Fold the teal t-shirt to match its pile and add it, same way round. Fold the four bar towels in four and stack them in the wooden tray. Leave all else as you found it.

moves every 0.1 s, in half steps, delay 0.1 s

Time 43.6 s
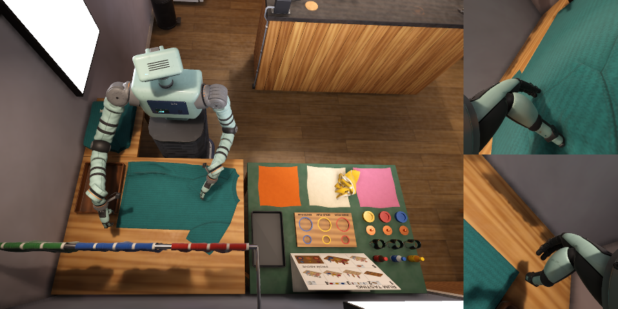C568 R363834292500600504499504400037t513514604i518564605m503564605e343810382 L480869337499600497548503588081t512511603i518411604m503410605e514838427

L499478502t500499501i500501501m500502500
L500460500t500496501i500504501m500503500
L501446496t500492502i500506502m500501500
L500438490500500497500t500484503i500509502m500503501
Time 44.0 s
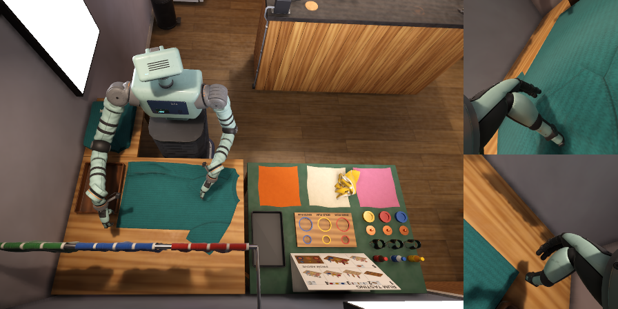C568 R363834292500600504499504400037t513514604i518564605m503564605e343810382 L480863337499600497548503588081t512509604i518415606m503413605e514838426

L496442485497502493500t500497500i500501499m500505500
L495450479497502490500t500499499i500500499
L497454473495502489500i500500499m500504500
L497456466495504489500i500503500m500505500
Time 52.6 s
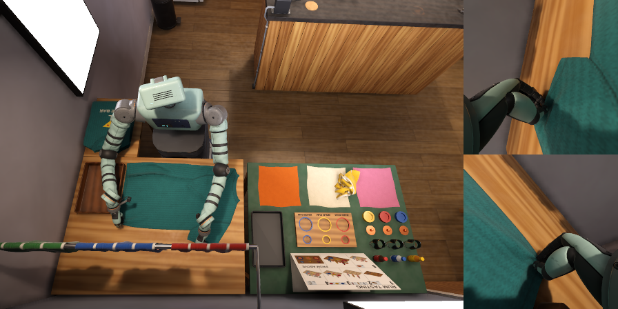C568 R363871294500600500499500400000t513537601i513550604m504548603e338844385 L479870264528594482555500584000t513461600i514450604m504455602e502833360

R501498506 Lt503484492i503518493m500504499
Ri503481492m500492497 L500498503t502488495i502515495m500502500
Rt503521489 Lt502484492i502517493m500504499
Ri502480491 Lt503481490i502520491m500505498
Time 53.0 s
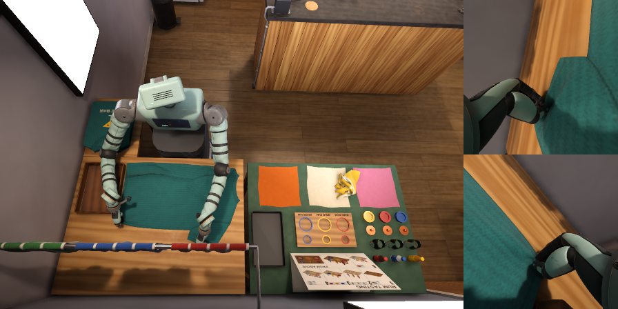C568 R363870295500600500499500400000t515537601i517549605m503548604e338844386 L480870264528594482555500584000t515461601i517450605m504456603e503834360

Rt502522488i500480491m501491496 Lt501479488i499521490m500506497
Lt501479488m500504498
Ri500479491
hold
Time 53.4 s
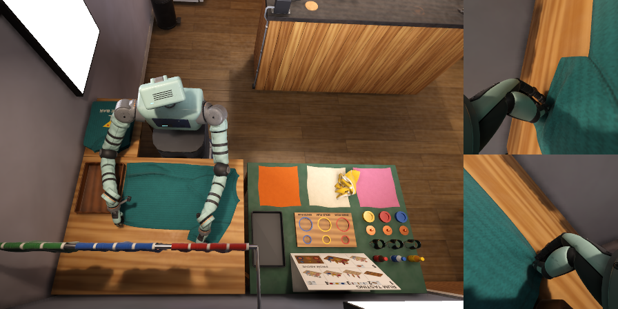C568 R363870295500600500499500400000t514537602i515549605m504547604e338844386 L480870264528594482555500584000t516461601i519450605m503459601e502834360

Rt503523488m500491496
Ri499479490
Rt502524487 Lt500479488
Rm501491495
Li497522490
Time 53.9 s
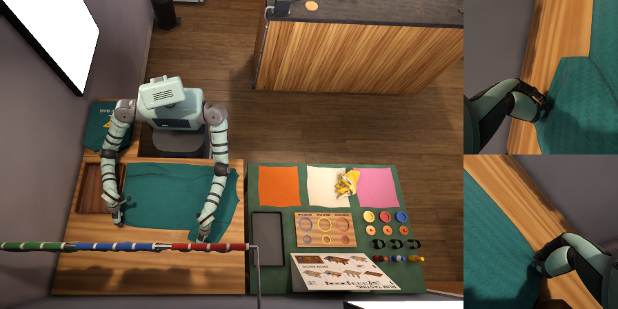C568 R363870295500600500499500400000t515537602i517549605m503546605e338844386 L480870264528594481555500584000t517461601i519450605m503460601e502834360

R500498503 L500498503500500500500
R499494504497500500500 L501492506499498504500
R500486507494500501500i499478489m501491495 L503480507500496507500t501478488m501502500
R503476510492500501500 L501468508499494509500t500481490i498520491m500501500
R502470511490500500500 L503464510497494510500t499488495i498515494m500499501
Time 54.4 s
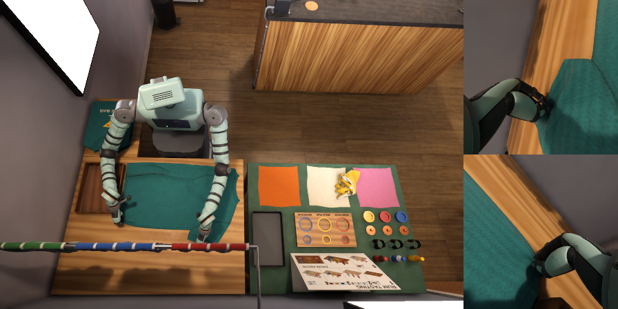C568 R363869296500600497499497400000t515537602i518549605m503546604e337844387 L480867265525595482553502585000t516461602i519450606m504460602e503835361

R501472513490500500500 L503466510498494513500t498493497i499513495m500498501
R500476510493500500500 L501470508499494512500
R503480507496500499500 L501476506500496507500i500513496
R502488504497500500500 L502486504499498504500
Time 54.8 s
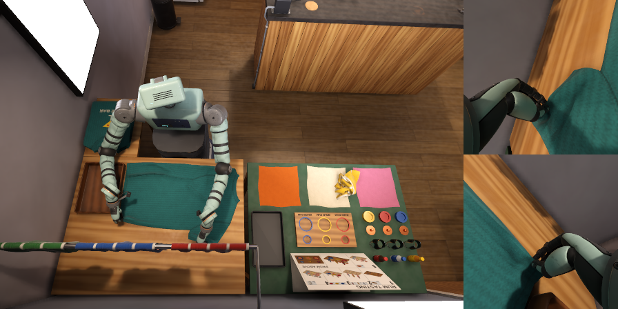C568 R363864297500600490499490400000t515537602i518548605m503546604e336845390 L480861266518597482548507587000t515461602i518450606m504458602e505836362

L500492503t499492497
hold
hold
hold
R502494504498500499500 L500484507499496502500
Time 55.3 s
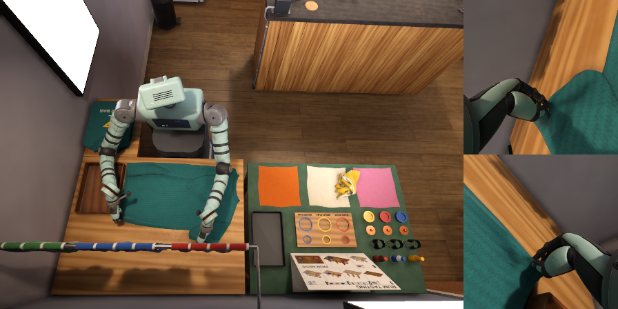C568 R363863297500599490499490401000t515537602i518548605m503546604e336845390 L480860266517597481548508587000t515462603i519451606m504458603e505836362

R501490506496500499500 L501470513498492506500
R500488510 L502458521497488508500
R502486514494500501500 L503450527497486510500
R502484514494500501500 L502448531497484510500t499490496i498513495m500501500
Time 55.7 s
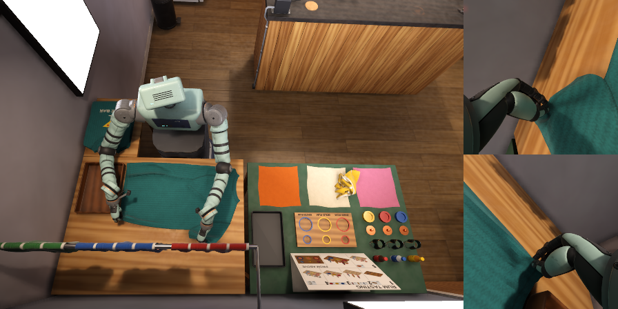C568 R364861299500599487499487401000t515537602i518548605m503546604e335845391 L480853269514597481541512590000t515462603i519451606m504458603e505837364

R500486514494500501500 L502452536497482510500t500487494i498515494m500502500
R501488516494500501500 L502456536497484510500t500484492i498517493m500503499
R501488516494500498500 L501458537499484512500t501481490i498520491m500504498
R500490517494500498500 L502462543500484510500t502478488i498522490m500504498
